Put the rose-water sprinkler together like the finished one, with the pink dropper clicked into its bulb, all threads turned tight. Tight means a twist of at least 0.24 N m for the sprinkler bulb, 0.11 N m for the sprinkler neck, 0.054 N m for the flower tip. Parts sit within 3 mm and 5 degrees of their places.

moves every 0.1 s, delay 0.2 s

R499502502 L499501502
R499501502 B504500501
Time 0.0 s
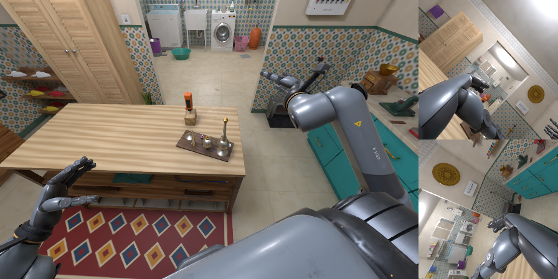C548 R551558372449497586580534549096t517487622i529606624m506607625r482607621e600600263 L413594298586495550550519416096t517513622i529394624m506393625r482393621e403595172

B516500504
L499503503 B530500508
B543500511
B553500511
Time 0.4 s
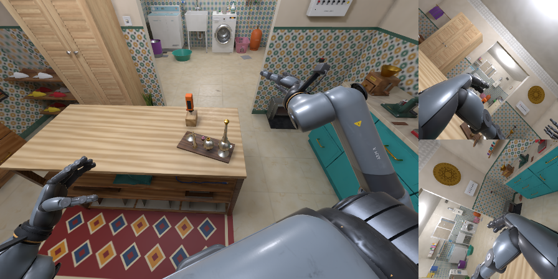C548 R551558373449496586580534549096t517487622i529606623m506607625r482607621e599600265 L413594298586495550550520416096t517513622i529394624m506393625r482393621e402595174

B558501512
B558501518
B552501515
B542501509
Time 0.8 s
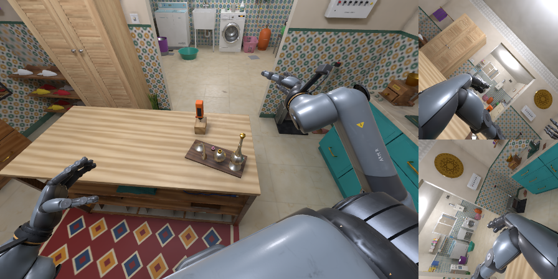C549 R553559370449497586580534549096t517487622i529606623m506607625r482607621e604600256 L415595295586495550550518416096t517513622i529394623m506393625r482393621e408594165

B530500507
B515500503
hold
hold
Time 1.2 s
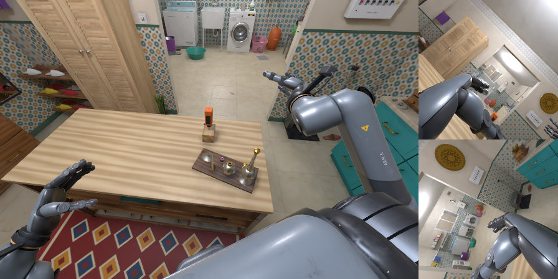C549 R552559369449497586580534549096t517487622i529606623m506607625r482607621e602600255 L414595294586495550550519416096t517513622i529394623m506393625r482393621e407594165

hold
hold
hold
hold
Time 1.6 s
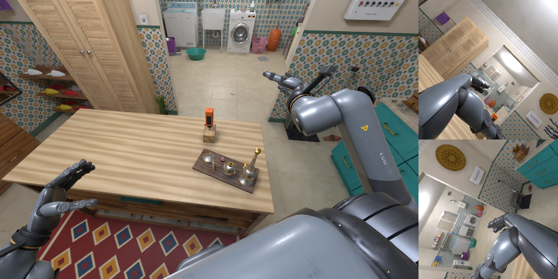C549 R552558369449496586580534549096t517487622i529606623m506607625r482607621e601600256 L414594294586495550550520416096t517513622i529394623m506393625r482393621e406594166

hold
hold
hold
hold
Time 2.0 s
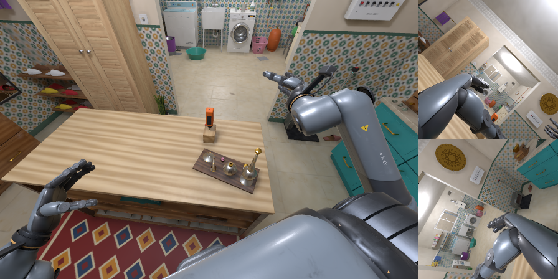C549 R552558369449496586580534549096t517487622i529606623m506607625r482607621e602600256 L414594294586495550550519416096t517513622i529394623m506393625r482393621e407594166

hold
Rr501490501
Rr504458495
Rr505437468
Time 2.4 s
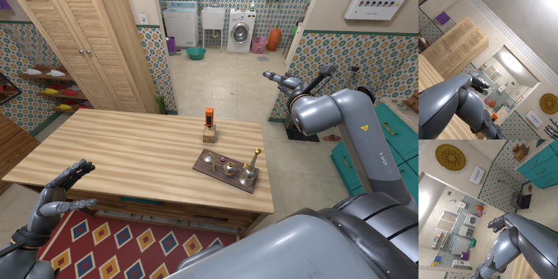C549 R552558369449496586580534549096t517487622i529606623m506607625r482605621e602600256 L414594294586495550550519416096t517513622i529394623m506393625r482393621e407594165

Rr504448448
Rr501475453
hold
Rr500500492
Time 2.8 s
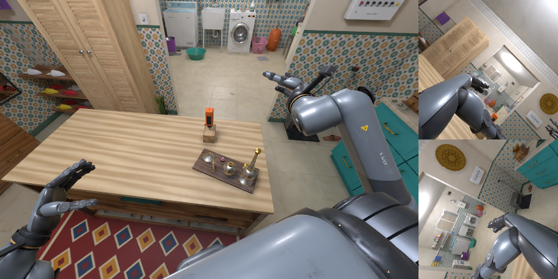C549 R552558369449496586580534549096t517487622i529606623m506607625r487540575e602600256 L414594294586495550550519416096t517513622i529394623m506393625r482393621e406594166

hold
Lm500502500
Lm500519499r501511502
Lm500544486r504542495
Li500501500m500556464r505563468
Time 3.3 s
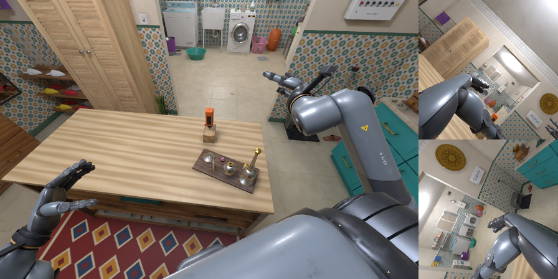C549 R552558369449496586580534549096t517487622i529606623m506607625r487540567e602600256 L414594294586495550550519416096t517513622i529394623m506398625r482395621e406594166

Lm500542457r504552450
Lm500519468r501525456
Lm500505486
Lm500502493r500501493
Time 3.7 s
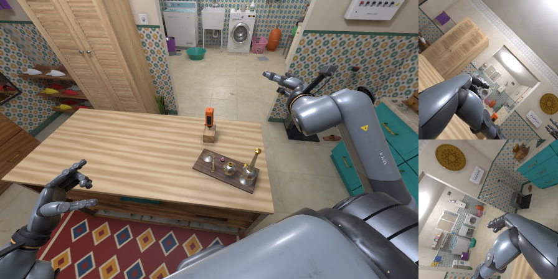C549 R552558369449496586580534549096t517487622i529606623m506607625r487540567e602600256 L414594294586495550550519416072t517513622i529395624m506454586r487459583e407594166

Rt500501500 Li500501501m500500496r500499495
R496497498504495507500t500506502i499494501m500494500 L504503504498496501500t500494502i499511502m500500497r500499496
R489489495509486517500t500511502i499489501m500488500 L509505509496490502500t500489502i498517502
R486484492513481523500t500514502i499489501m500488500 L514507512494486503500t500488501i499514500
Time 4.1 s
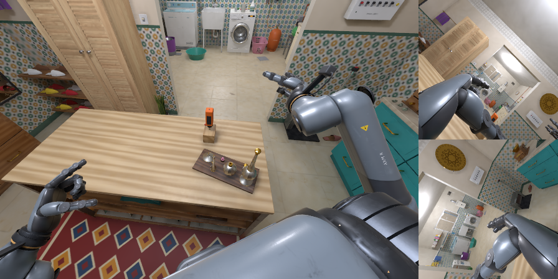C549 R552558369448495585579535550096t517487622i529606624m506607625r487540567e601601254 L414595294586495551551519416071t517513622i529395624m506456576r487460569e407594165

R486482491515480525500t500511500i499488500m500488500 L517507514492484504500t500488500i499509499
R486482492515479525500t500509499i499488500m500488500 L518508515492482504500t500490500i499509500
R486483494515479525500t500509499i499489500m500488500 L518509516492482504500t500488500i499511500
R489485494514481526500t500512500i499489500m500488500 L518510518492485503500t500487500i500505500
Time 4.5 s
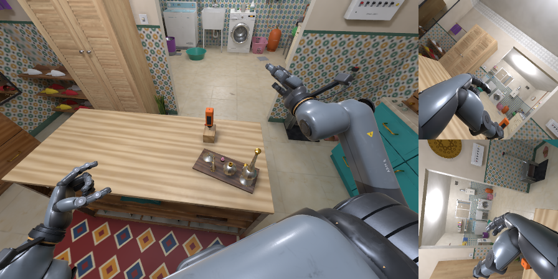C549 R545549365434460564547544576072t517502624i528590625m506592625r487540567e599603248 L420597301573505569567514428047t517498624i527413625m506456575r487460567e418600164

R491487494511482528500t500506500i500498500m500498500 L518510520492488503500i500505500
R492489494508482530500t501518498i499492499m500493498r500500498e520474513 L518512520492491503500t500497500i500506500m500500499r500500499
R494490493504484531500t500502500i500497500m500497500r500500499e507490513 L518513520492493502500t501486498i499519496m500500497r500500497
R495491492502484532500t500502500m500498500e499502512 L518514520492494502500t500499500i500501500m500500499r500501500e501516523
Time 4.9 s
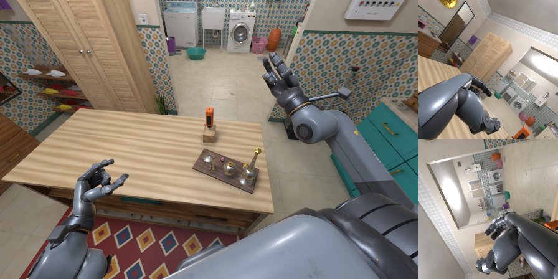C549 R540541360444425536505540592051t517513624i527580625m506581625r487540567e607593250 L427602309556517581581510442030t517485624i526422625m506456575r487460567e428609169

R499494493501484532500t500513498i499492499m500492499r500500499e495507512 L518514520492495502500i501495501m500500501r500500501e498515524
R501497495500485532500t500499500i500501500m500499500r500500501e491513510 L518514521492497502500i501490502
R503500496500486532500i500502500e485520509 L517514521492500502500
R504503497499488533500e480524507 L516516520492501502500
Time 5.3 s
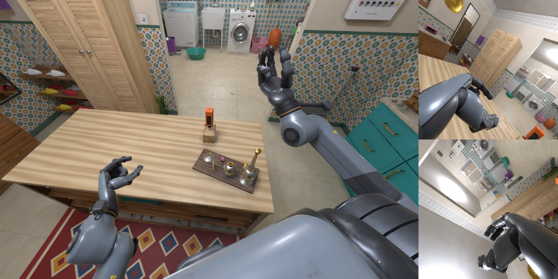C549 R540536357480405524465530589033t517524623i526573624m506574624r487540565e605596254 L435608318548528583586506449025t517482624i526426625m506456574r487460567e429616180

R505505498498489533500e476526505 L516516520492500501500
R506507499497489533500e474526503 L516515520493502501500
R507510499497489533500e473525501 L516516520493504501500
R506514500497490533500e469525500 L515517520493505502500
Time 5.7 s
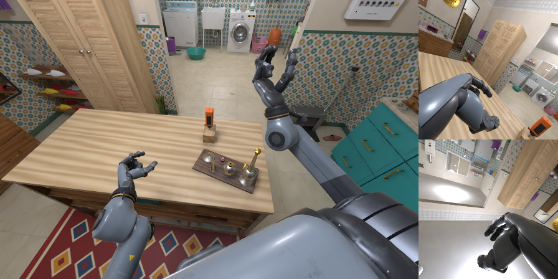C549 R544537355524407526440507579043t517517623i526577625m506577624r487540567e595607256 L443615326548539579585502448027t517484624i526424625m506456575r487460567e426620192

R506518501496491533500 L515517519493506501500
R505521502495492534500 L515517519493506501500
R505524502494493534500 L514517519493506502500
R505528503494493534500 L514518520494508502500
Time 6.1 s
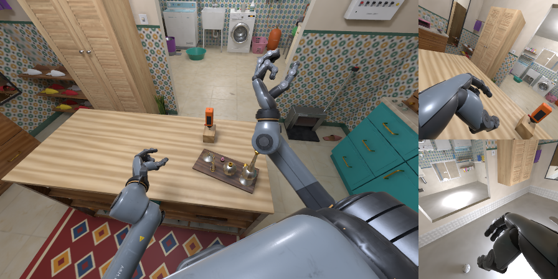C549 R548544356562431537432477570043t517517623i526577625m506577624r487540567e581617255 L450622335553548570581497441027t517484624i526423625m506456575r487460567e422622204

R503531503493494533500 L514518519495509502500
R501534502492495533500 L515518519495510502500
R499536502492496534500e477507499 L514518519495510502500e483494529
R497540502491497534500e493502507 L513519519495510502500
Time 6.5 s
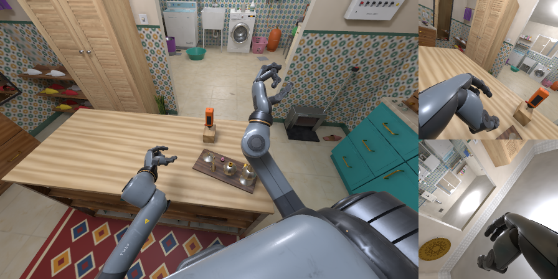C549 R551558357583475550445451567043t517517623i526577625m506577624r487540567e564623251 L457630343559555559573494432027t517484624i526423625m506456575r487460567e417622216

R496544502490498533500e497501507 L513519519496511502500
R494546500489499533500e494501504 L515519519496512502500
R491547498488500532500e497501506 L514520519497512503500
R488547497487500530500e496501504 L513520519498512503500
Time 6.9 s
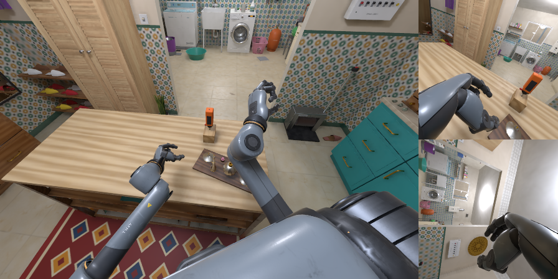C549 R549577358581525554471438573043t517517623i526577625m506577624r487540567e563624252 L463638351566561544561492421027t517484624i526423625m506456575r487460567e412618229

R486546497486500528500e494501502 L513521518497512503500
R485545496487501527500e497500502 L513520518497513503500
R485546494487501526500e499500499 L514520518498513503500
R484546493486501524500e499501498 L514521518499513503500
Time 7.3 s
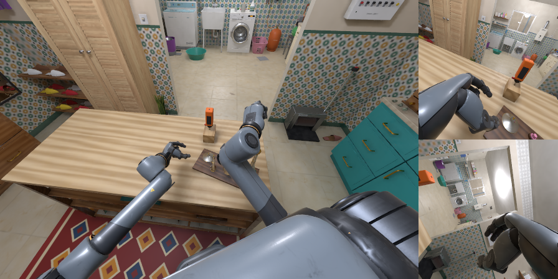C549 R543599357559568544498446584043t517517623i526577625m506577624r487540567e562624253 L470647358570565529545490411027t517484624i526423625m506456575r487460567e409612243

R482545491485502522500e501500502 L514521518499513504500
R480545490483502521500e501500502 L513520518500513504500
R480544490483502521500e501499502 L513520517500513503500
R481543490484502520500e498500499 L512518515500511503500
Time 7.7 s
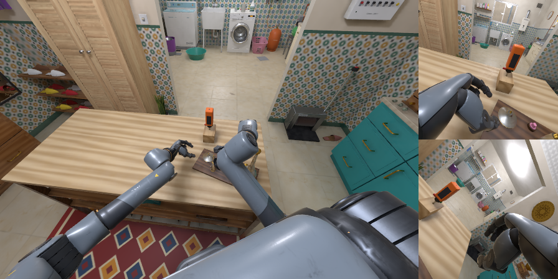C549 R533623352527594522517472595043t517517623i526577625m506577624r487540567e563624252 L477657367571570512525491403027t517484624i526423625m506456575r487460567e410604258

R483542490484501519500e501500498 L510515513500510503500
R487536492489501514500e502499496 L509513509499508502500
R493530496 L506510509499506502500
R496520498499500501500 L503507506500504502500
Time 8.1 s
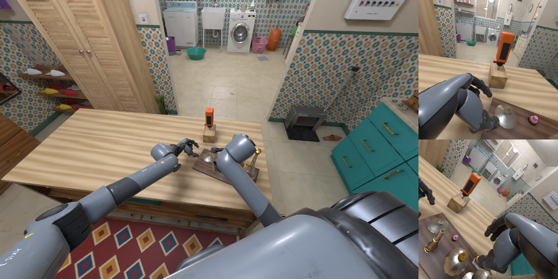C549 R525639347503600502523497597043t517517623i526577625m506577624r487540567e563624250 L481664371569572501511492401027t517484624i526423625m506456575r487460567e415593272

R498508499 L501503503
R500502499
L500501501
hold
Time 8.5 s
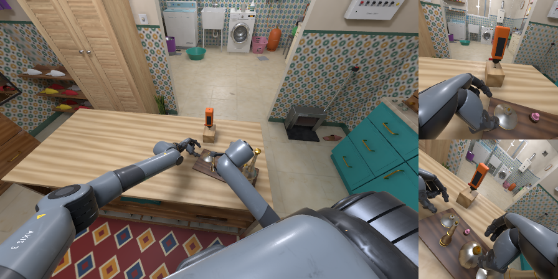C549 R523646346500600500523500597043t517517623i526577625m506577624r487540567e563624248 L482666373568574498506492401027t517484624i526423625m506456575r487460567e418590276

hold
hold
hold
R500502501 L500503501
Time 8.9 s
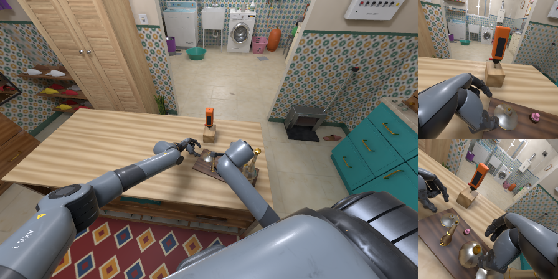C549 R523646346500600500523500597043t517517623i526577625m506577624r487540567e563624248 L482666373568574498506492401027t517484624i526423625m506456575r487460567e418590276

hold
L501502501
hold
hold
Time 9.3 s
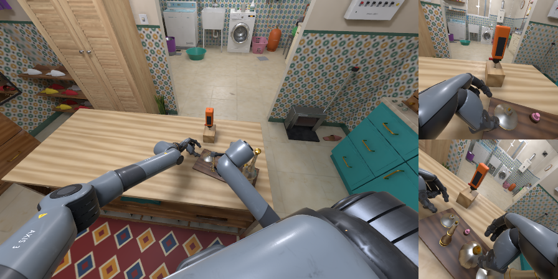C549 R523646346500600500523500597043t517517623i526577625m506577624r487540567e563624248 L482666373568574498506492401027t517484624i526423625m506456575r487460567e419590276

R500502500t500503500i500497500m500497500
R500504501t500509500i499491500m500492500
R499505501t500504500i500498500m500498500
R499506501t501517497i499492499m500493498r500500498
R499506501t500501500i500497500m500497500r500501500
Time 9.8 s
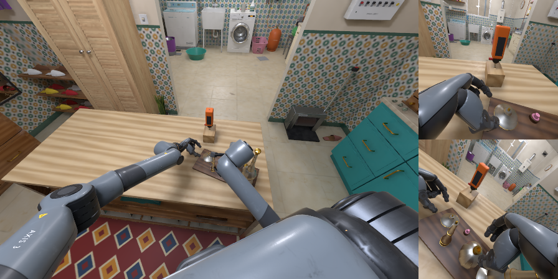C549 R523647347500600500523500597033t517522623i526572625m506572624r487540567e563624249 L483666373568574498506492401027t517484624i526423625m506456575r487460567e419590276

R499506501t499501501i500496500r500500501
R499506501t499495501i500500501m500500501r500500501
R499507500t501512497i499494498m500495498r500500499
R500507500t500501500i500498500m500498500r500500499
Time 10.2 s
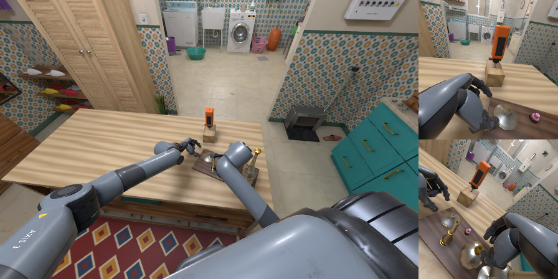C549 R523649347500600500523500597026t517526623i525568625m506569624r487540567e563624248 L483666373568574498506492401027t517484624i526423625m506456575r487460567e419590276

R500506500t501508498i500495499m500497499
R500506501t501513496i499493498m500494498r500500497
R500507501t499496501i500502500m500501501r500500501
R500507500
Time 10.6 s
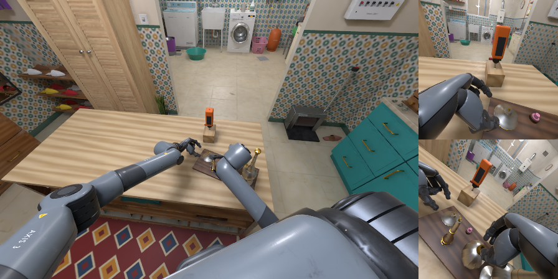C549 R522651347500600500523500597016t518533622i525564624m506565623r487540566e563624248 L482666373568574498506492401027t517484624i526423625m506456575r487460567e419590276

R500506500t499488503
R500506500i500502501
R500506500
R500506500
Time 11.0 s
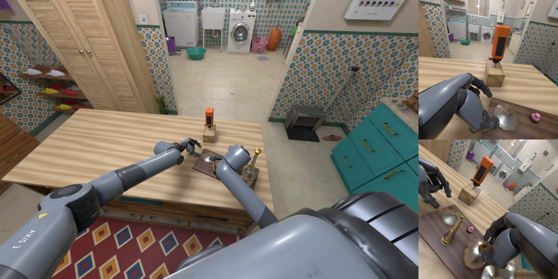C549 R522654347500600500523500597023t517527623i525567624m506567624r487540567e563623247 L482666373568574498506492401027t517484624i526423625m506456575r487460567e419590276

R500507500
R500507500
R500506500
R500506500
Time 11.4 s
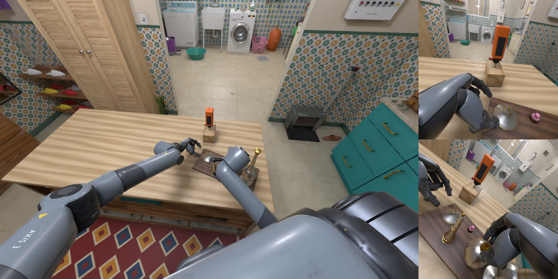C549 R522656347500600500523500597023t517527623i525567625m506567624r487540567e563623247 L482666373568574498506492401027t517484624i526423625m506456575r487460567e419590276

R501506500
R500501500
hold
hold
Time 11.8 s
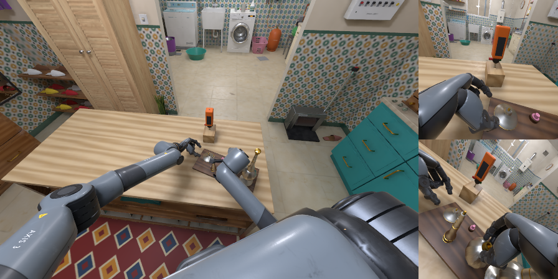C549 R523658347500600500523500597023t517527623i525567625m506566624r487540567e563623247 L482666373568574498506492401027t517484624i526423625m506456575r487460567e419590276

hold
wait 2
R501500500t500501500i500499500m500499500 L509502498t500498500i500502500
R501499500t500504500i500495500m500495500 L517503496t500497500i500503500
L519508497t500492499i499508499m500500498r500500498
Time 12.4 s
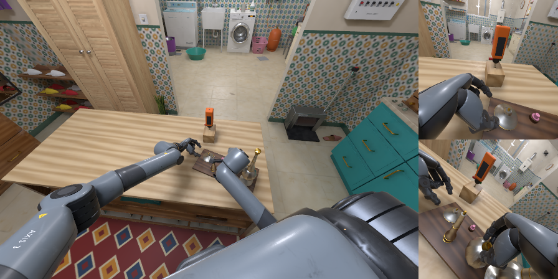C549 R522657347500600500523500597023t517527623i525566625m506567624r487540567e563623247 L484666373568574498506492401027t517483624i526424625m506456575r487460567e419591276

Rt500504500i500495500m500495500 L518512498t500498500i500502500m500500499r500500499
Rt500504500i499495500m500495500 L516514499t500493499i499507499m500500499r500500499
R500501501t500499500i500499500m500495500 L513514501t500502500i500498500m500500501r500500501
Rt500501500i500498500m500499500 L510513501
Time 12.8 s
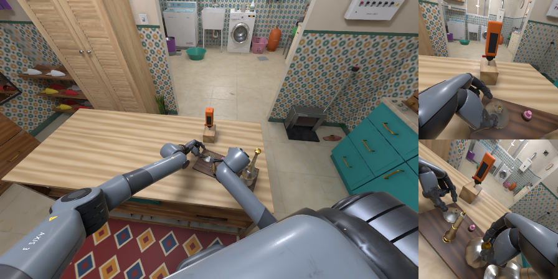C549 R523657347500600500523500597015t517530624i525562625m506562625r487540567e563623247 L491669371568574498506492401020t517479623i526429625m506456574r487460566e425595275

Rt501508498i500496499m500498499r500500499 L507510501
Rt501514496i500494498m500497498r500500497
Rt501512497 L501502501
Rt501512497i499493498m500495498r500500497
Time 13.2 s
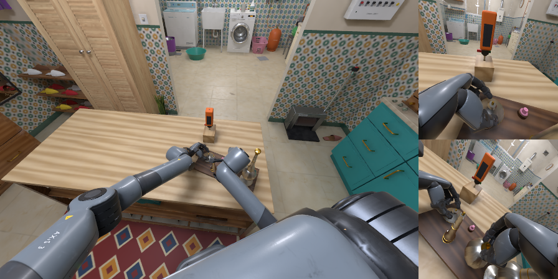C549 R522657347500600500523500597013t517531623i525560625m506560625r487540566e563623247 L495674371568574498506492401022t517480623i526427625m506456575r487460567e431595276

Rm500494498r500500497
R500499500t501512497r500500497
R501490500r500500497
R501478502500499500500i499493497m500494497r500500497
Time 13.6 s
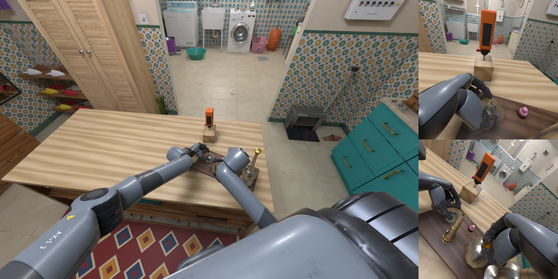C549 R523657347500600500523500597011t517532623i525560625m506560625r487541562e563623247 L495674371568574498506492401022t517480623i526427625m506456575r487460567e431595276

R502472513500493500500t501513496
R503471526500485500500t501513496i499492497m500493497r500501497
R502477537500477500500t501515495
R499484542500471501500
